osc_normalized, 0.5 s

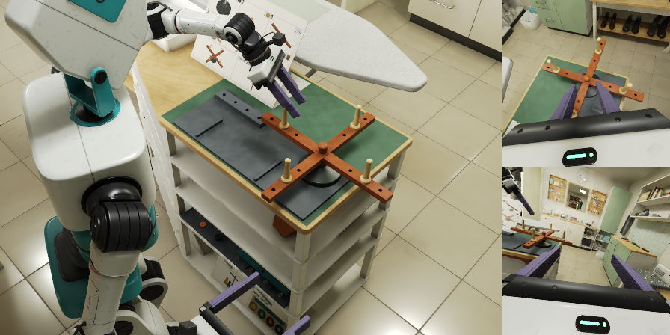R 286 -431 231, 95 30 -7, 31 -94 13, 128. L 577 66 235, 47 -41 -79, -66 -75 0, 48. Base. Camera 42 -877 1143, 27 63 -73, 92 -39 0

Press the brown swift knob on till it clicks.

[0.000, 0.000, 0.000, 0.000, 0.000, 0.000, -1.00, -0.003, 0.004, 0.008, 0.000, 0.000, 0.000, 0.25, 0.000, 0.000, 0.000]
